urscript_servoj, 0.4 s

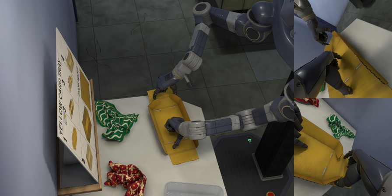R joints 48 71 -102 109 33 -71 71, 484 -146 34, 0 -1 -100, 100 0 0, 51, tips 14 3 124, 15 96 125, 6 43 74, -10 40 66, -21 39 60. L joints -49 32 60 95 13 -99 -104, 487 59 11, 37 -1 -93, 0 100 -1, 72, tips 12 13 121, 15 -106 123, 6 -44 75, -10 -40 67, -22 -39 60. Torso joints 530. Base. Camera 765 977 1484, -11 -61 -79, -99 16 1
servoj([0.8403, 1.2349, -1.7751, 1.8982, 0.5819, -1.2449, 1.2347]) # right
rq_move(119) # right
set_thumb([0.014, 0.003, 0.124]) # right
set_index([0.015, 0.096, 0.125]) # right
set_middle([0.006, 0.043, 0.074]) # right
set_ring([-0.010, 0.040, 0.066]) # right
set_little([-0.021, 0.039, 0.060]) # right
servoj([-0.8573, 0.5604, 1.0475, 1.6497, 0.2332, -1.7237, -1.8084]) # left
rq_move(63) # left
set_thumb([0.012, 0.013, 0.121]) # left
set_index([0.015, -0.106, 0.123]) # left
set_middle([0.006, -0.044, 0.075]) # left
set_ring([-0.010, -0.040, 0.067]) # left
set_little([-0.022, -0.039, 0.060]) # left
set_torso([0.530])
set_base([0.000, 0.000, 0.0000])

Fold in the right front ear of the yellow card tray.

servoj([0.8679, 1.1404, -1.9043, 2.0222, 0.1034, -1.2987, 1.4656]) # right
rq_move(151) # right
set_thumb([0.015, 0.003, 0.124]) # right
set_index([0.015, 0.090, 0.126]) # right
set_middle([0.006, 0.043, 0.075]) # right
set_little([-0.021, 0.039, 0.059]) # right
servoj([-0.8601, 0.5461, 1.0467, 1.6073, 0.2006, -1.6862, -1.8059]) # left
rq_move(104) # left
set_thumb([0.023, 0.009, 0.122]) # left
set_index([0.021, -0.091, 0.127]) # left
set_middle([0.006, -0.043, 0.075]) # left
set_little([-0.021, -0.038, 0.060]) # left
set_torso([0.528])
